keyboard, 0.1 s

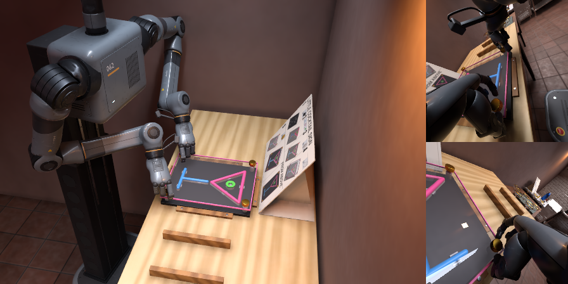R -158 967 1010, 1 100 1, 28 1 -96, 16, tips 12 25 108, 26 71 109, 6 44 68, -13 41 60. L -108 969 1225, -1 100 0, -32 0 95, 20, tips 17 -22 107, 26 -74 109, 6 -44 75, -13 -41 66. Base. Camera 1006, 1 59 81, 100 -1 0

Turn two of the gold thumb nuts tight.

R> z4 middle 0 0 1 ring 0 0 1 L> x9 thumb 0 -3 -1 index -1 3 -1 middle 0 0 -1 ring 0 0 -1
